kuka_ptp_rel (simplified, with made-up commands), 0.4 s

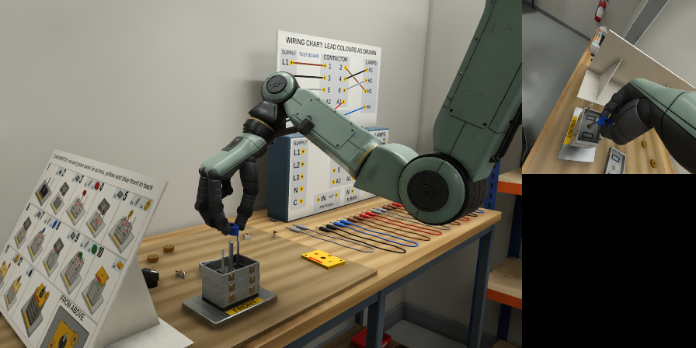R joints -22 12 106 37 -105 -58, 446 283 166, -5 -1 -100, -10 100 -1, 13, tips 19 40 148, 30 71 151, 8 72 148, -13 51 67. Torso joints 796. Base. Camera -262 517 399, 91 -37 -19, -38 -93 2

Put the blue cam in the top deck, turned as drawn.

PTP_REL {A1 -1.08, A2 -1.56, A3 0.90, A4 0.01, A5 0.89, A6 0.02}
GRIP(0.2)
